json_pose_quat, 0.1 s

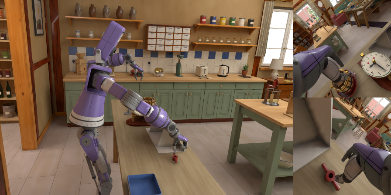R 499 -396 69, 0 0 -100, 97 25 0, 32, tips 15 14 124, 15 80 126, 6 43 74, -10 40 66. L 369 399 372, 0 0 -100, -96 26 0, 13, tips 15 -27 124, 15 -67 126, 6 -43 74, -10 -40 66. Base. Camera -12 -1601 779, 22 94 -27, 98 -21 5
{"right": {"position": [0.499, -0.396, 0.069], "rotation": [0.001, -0.611, -0.791, 0.000], "gripper": 0.032, "thumb": [0.015, 0.014, 0.124], "index": [0.015, 0.080, 0.126], "middle": [0.006, 0.043, 0.074], "ring": [-0.010, 0.040, 0.066]}, "left": {"position": [0.369, 0.399, 0.372], "rotation": [0.000, 0.607, -0.795, 0.001], "gripper": 0.013, "thumb": [0.015, -0.027, 0.124], "index": [0.015, -0.067, 0.126], "middle": [0.006, -0.043, 0.074], "ring": [-0.010, -0.040, 0.066]}, "base": [0.000, 0.000, 0.000]}

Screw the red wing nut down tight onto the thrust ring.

{"right": {"position": [0.499, -0.395, 0.067], "rotation": [0.000, -0.612, -0.791, 0.000], "gripper": 0.033, "thumb": [0.015, 0.015, 0.124]}, "left": {"thumb": [0.015, -0.026, 0.124], "index": [0.015, -0.066, 0.125], "middle": [0.006, -0.044, 0.074]}}
